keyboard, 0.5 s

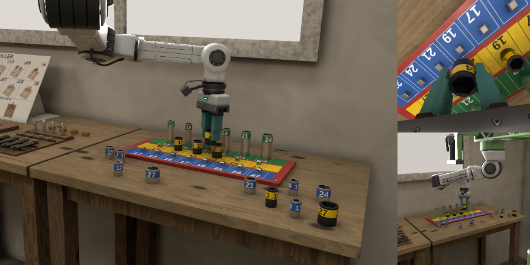R 47 274 1106, -1 100 -1, -57 0 82, 35. Base. Camera 356, 1 24 97, 100 -4 0

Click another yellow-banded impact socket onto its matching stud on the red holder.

> d76 f21 w17 e8 x35
